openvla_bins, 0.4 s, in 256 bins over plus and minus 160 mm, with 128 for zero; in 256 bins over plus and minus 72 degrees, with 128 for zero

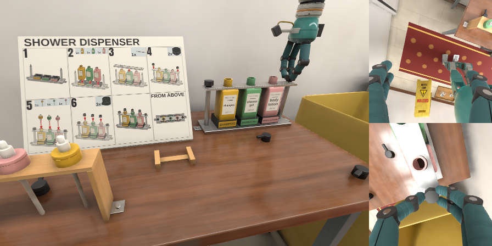R 327 -151 519, 0 89 46, 10 -46 88, 18, tips 0 -18 145, 12 17 146, -12 18 147. L -445 -53 -88, 0 89 46, 89 -21 40, 126, tips 0 75 145, 12 -74 147, -12 -74 147. Base. Head -27 27. Camera 264, 0 -89 -45

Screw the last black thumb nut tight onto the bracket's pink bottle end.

128 128 128 128 151 140 6 128 128 128 128 128 128 128 128 128 128 128 128 128 128 128 255 128 128 128 128 128 128 128 128 128 128 128 128 128 128
